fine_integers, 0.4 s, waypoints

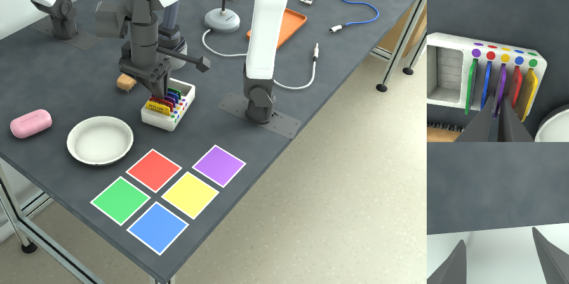R 399 -294 118, -5 -1 -100, 5 100 -2, 75. L 183 103 58, 1 -3 -100, 99 10 0, 10. Camera 824 536 774, -60 -28 -75, -48 87 6
39855,-29444,11824,-727,-30940,228,7500,18272,10277,5845,20918,23147,-230,1000

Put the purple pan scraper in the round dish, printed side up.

39856,-29441,11824,-725,-30940,228,7500,18368,9885,5627,20833,23072,-385,0
